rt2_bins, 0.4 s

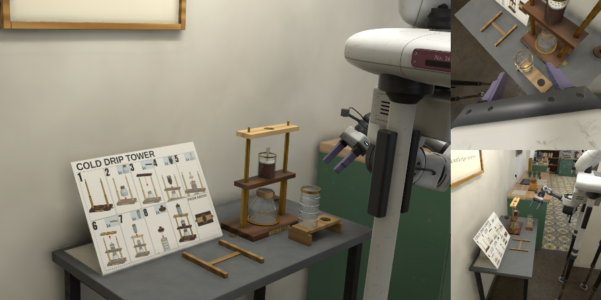R 588 -143 236, 28 61 -75, 93 -37 4, 80. Base. Camera -624 1026 679, 81 -53 -24, -53 -84 5

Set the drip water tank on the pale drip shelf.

0 124 138 88 148 125 113 69 128 128 128
